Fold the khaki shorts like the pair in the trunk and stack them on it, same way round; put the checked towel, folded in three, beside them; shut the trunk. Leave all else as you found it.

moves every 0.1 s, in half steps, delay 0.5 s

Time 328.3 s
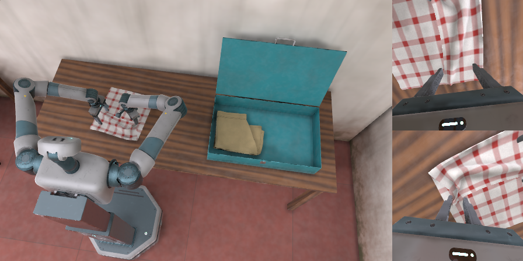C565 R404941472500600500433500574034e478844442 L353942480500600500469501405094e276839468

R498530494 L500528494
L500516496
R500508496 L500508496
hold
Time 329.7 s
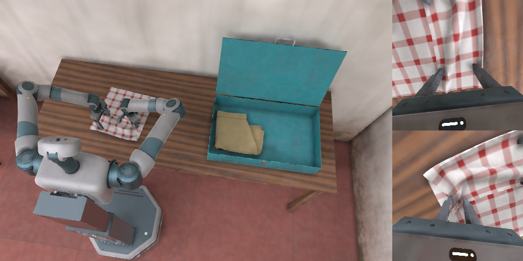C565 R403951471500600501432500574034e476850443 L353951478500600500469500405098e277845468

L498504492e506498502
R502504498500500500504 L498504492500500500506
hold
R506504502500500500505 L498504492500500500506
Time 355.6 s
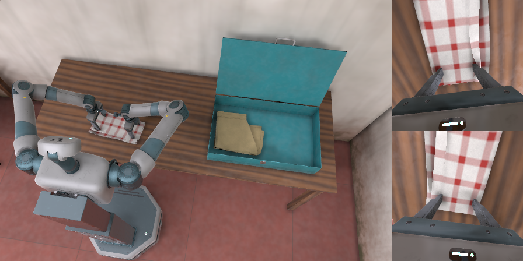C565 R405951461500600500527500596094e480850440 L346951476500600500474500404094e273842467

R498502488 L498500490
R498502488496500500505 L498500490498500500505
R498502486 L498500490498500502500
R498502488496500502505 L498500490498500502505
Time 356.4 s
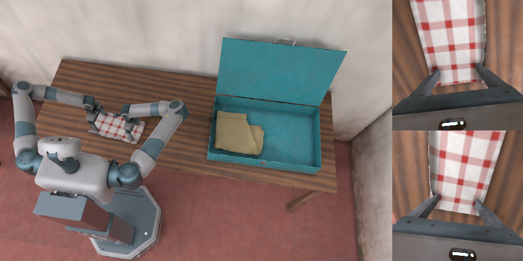C565 R405951459500600499527501596114e481850440 L346951475500600499474499404114e272842467

R498502488 L498500490
R498502488 L498500490
L498500492498500502500
hold
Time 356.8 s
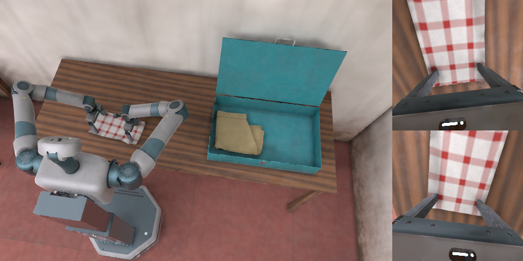C565 R404951458499600498526502596123e481850440 L346951473500600498474498404123e272842467

hold
hold
R500496494 L500494496498500500500
R500488494 L500486496e504488502
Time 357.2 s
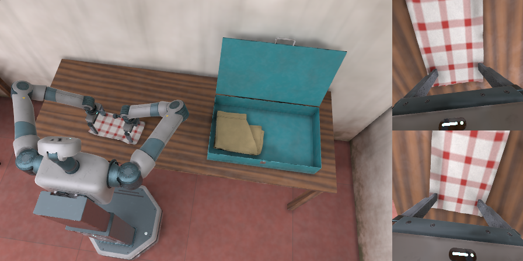C565 R404951457500600498527502596128e481850440 L345950472500600498474498404128e272842466

R500480494 L500478496
R500474496 L500472498
R500472498 L500472500
R500478498500500500484 L500478498500500500484
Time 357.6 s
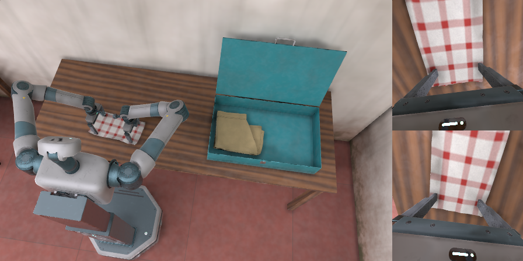C565 R404950456500600498526502596128e481850440 L345950472499600498474498404128e272842467

R496486496 L502486494
R490494492502500500484 L504492490502500500470
R480496489e482494510 L508496484
R472498485504502500484e478498513 L509498478504502498484
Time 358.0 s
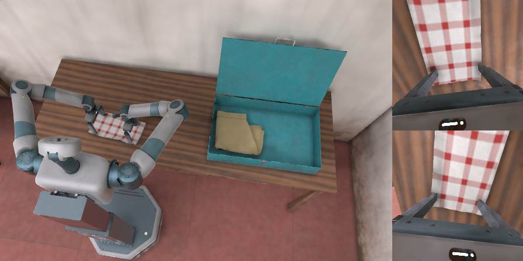C565 R404947456499600497526503596128e481848440 L345947472499600497474497404128e271839466

R468498483504502500500 L511498474504502498500
R467500481504502498483 L511500472504502498484
R474498485504500498500 L511498476504500500500
R478500487504500498500 L510500482504500500500
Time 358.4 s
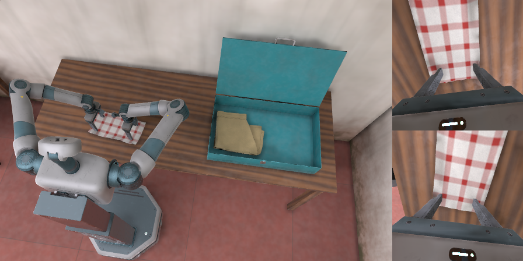C565 R403946455499600497527503596096e481847441 L346945471499600498474498404096e271838466

R488504490 L506504488
R494512494 L504512494
R500518498 L502518496
R500522498 L500522498
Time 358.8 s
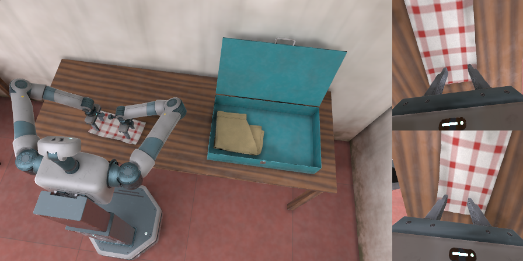C565 R397945453500600500527500596063e476848443 L348945467500600500473500404064e272838467

R500520498 L500520498
R500516498 L500516498
R500514498 L500512498
R500512498 L500510498
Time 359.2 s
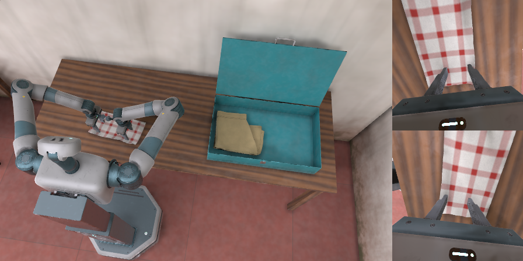C565 R396947452501600501527499596063e474849444 L348947466500600501473501404064e273839467

R500510498 L500510498
R500508498 L500508498
hold
hold
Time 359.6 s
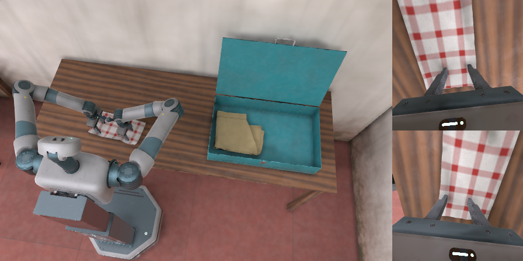C565 R396950452501600501527499596063e474851444 L348950466500600501473501404064e274841467

R502506502502500500494 L502504500500500500494
R502506504502500500490 L502504504500500500490
R504506506 L502504506
R504506508502500500494 L502504506502500500493
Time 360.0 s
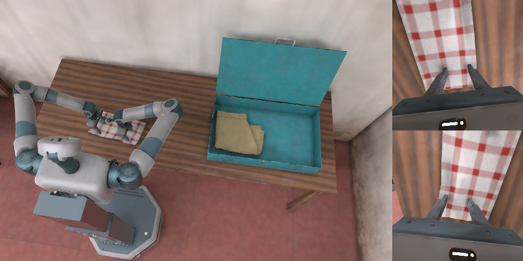C565 R396951452501600500527499596063e474852444 L348951466500600501473501404063e274842467

R504506508 L502504506
R504506508502500500495 L502504506502500500496
R504506508 L502504508
R504506506502500500494 L502504506502500500494
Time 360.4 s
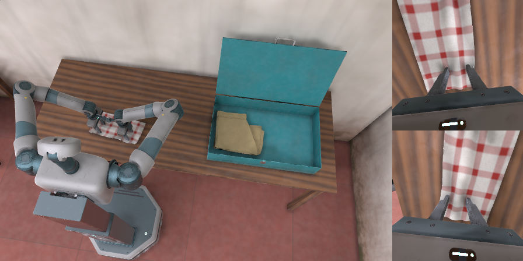C565 R396951452500600500527500596053e474852444 L349951466500600500473500404054e274842467

R504506506 L502504506
R504506506502500498496 L502504506502500500496
R506506508
R504506508502500498494 L502504506500500500494
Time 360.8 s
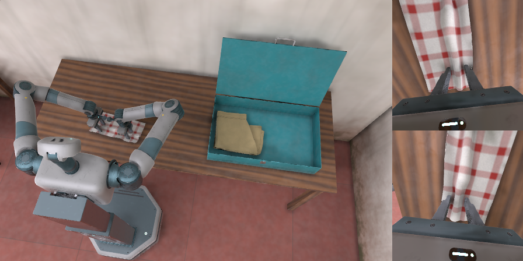C565 R396951453500600500527500596043e474852443 L349951467500600501473501404043e275842467

L500504506
R504506506502500500495 L500504506500500500495
R504506506 L502504506
R506506506502500500493 L502504506502500500494
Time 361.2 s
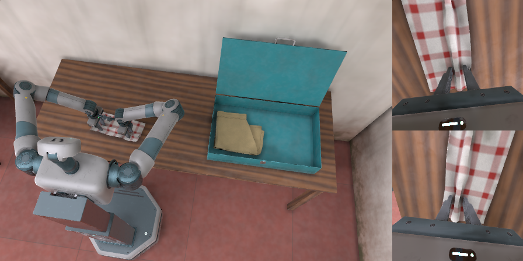C565 R396951454500600500527500596034e474852443 L349951468500600501473501404034e275842468

R506506506 L502504506
R504508506500500500495 L500504506502500500494
R504508508 L500504506
R504508506500502500495 L500504506500500500496
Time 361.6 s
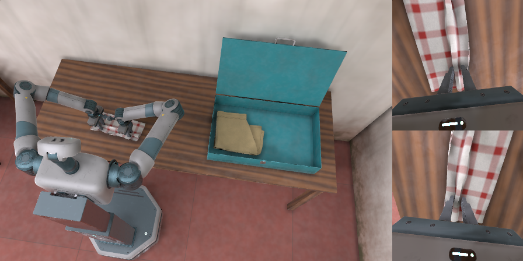C565 R396951455500600501527499596024e474852443 L349951469500600500473500404024e275842468

R504508506 L500504506
R504508504502500498494 L500504506500500500496
R504506506 L502504506
L500504506
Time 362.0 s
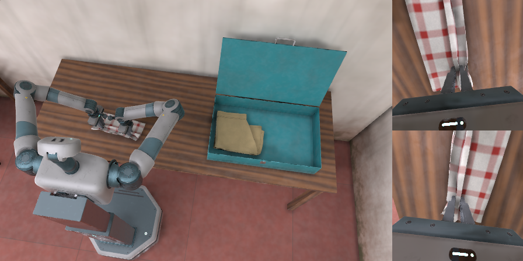C565 R397951456500600501527499596014e475852443 L350951470500600501473501404013e275842468

R504508506500500500495
R504508504500500500495 L500504504
hold
hold
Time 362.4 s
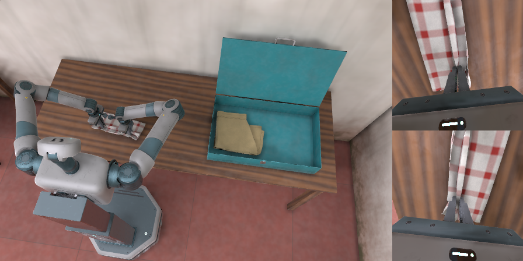C565 R397951457500600501527499596010e475852443 L350951470501600500473501404005e275842468

hold
hold
hold
hold
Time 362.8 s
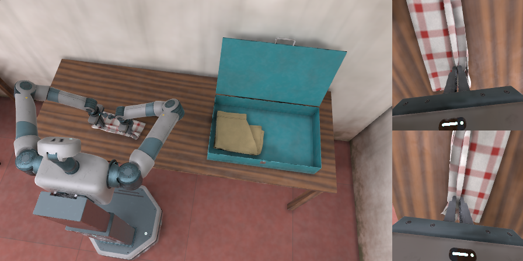C565 R397951457500600501527499596010e475852443 L350951471501600500473500404005e275842468

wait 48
R504500502 L500498502
R504494504 L500490504
R504486504 L500482506
R504476502 L502474504
R504468502 L502468502
R502464502 L502466502e502476502
R502464504e502486500 L502464504e504472502
R502462506498500500490e502470502 L502462506
R504460510 L504460508
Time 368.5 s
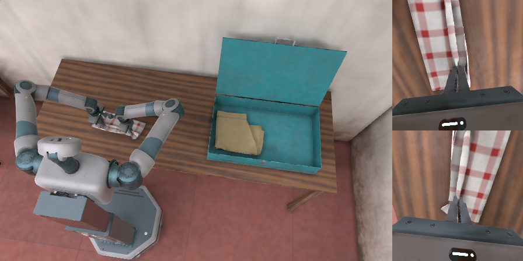C565 R397950458500600501527499596005e475850443 L350950472501600500473501404005e275841468

R504456514 L504454510
R504450518 L504452514
R507448520 L504448516
R507444522 L505446520
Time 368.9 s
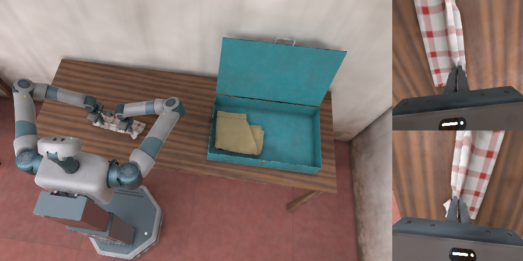C565 R397944459500600501527499596005e476847443 L351944473501600501473501404005e275837468

R509444522 L507442520
R506442518 L507442520
R506442512500502500500 L506442518
R504444504500506500500 L508442516500506500500
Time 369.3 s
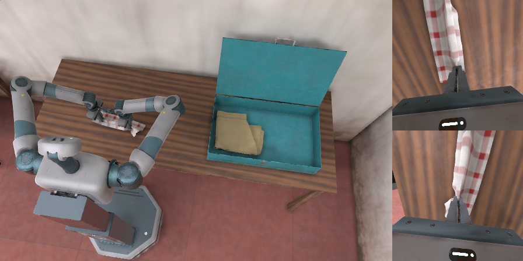C565 R398937462500600500527500596004e477841443 L351937475501600501473501404005e274832467

R504442498500512500500e504462496 L508444514500512502500e508466498
R504444492500516500500 L510444514500516502500e514466500
R504440488500518500500 L512442514500518502500e516466500
R504440484500518500500 L516440512500518500500e514472500
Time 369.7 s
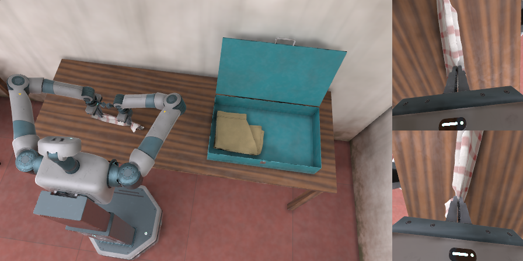C565 R399928465500600500527500596004e478835443 L352928478501600501473501404005e274827467

R502438482500518500500 L518438512500518500500e510470498
R501440480500518500500 L520438511500518500500
R499440478500518500500 L520438511500520500500
R501440476500520500500 L520438511500520500500
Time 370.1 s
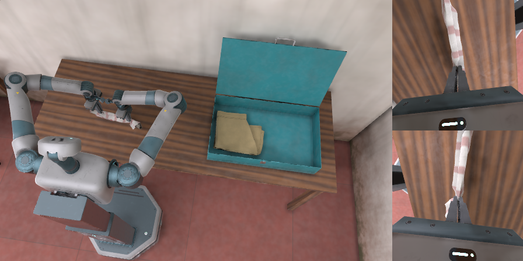C565 R400919465500600500534500594004e479829441 L354919481500600500467500406005e275821466

R499440476500520500500 L520440511500518500500
R501442476498520500500 L522442509500518500500
R501444476498518500500 L522444509502518500500
R501448478498518500500 L520448507502518500500
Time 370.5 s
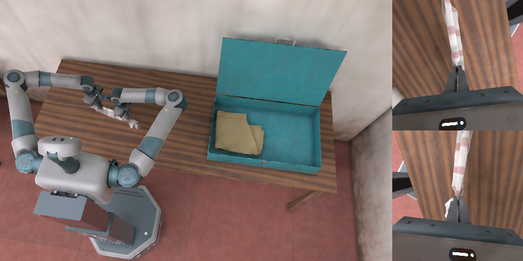C565 R400909463500600501543499590004e480822440 L357909484500600500457500410005e277816466

R499450478500518500500 L518450508502518500500e520478499
R499454478500518500500 L516454506500518500500e520478499
R499458480500520500500 L516458506500520500500
R500464482500520500500 L514462506500520500500
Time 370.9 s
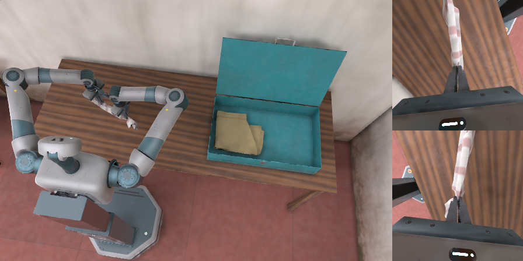C565 R400899459500600501553499585004e482816438 L360899486500600500448500415005e280812466

R500470486498518500500 L512468504500518500500
R500480490500512500500 L506478502
R500488494
hold
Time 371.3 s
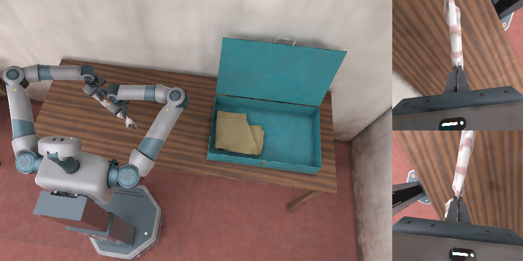C565 R400891456500600501561499579004e482811436 L363891487500600501439501421005e282808465

hold
hold
hold
hold
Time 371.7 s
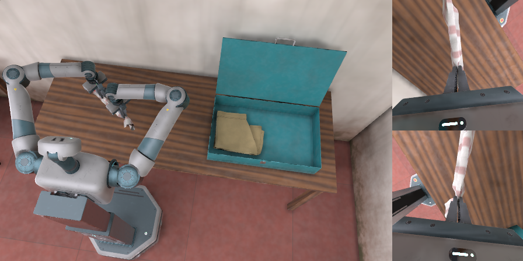C565 R400887454500600500568500573004e483808435 L365887488501600500432501427005e283806465

hold
hold
B500499500
B501496499
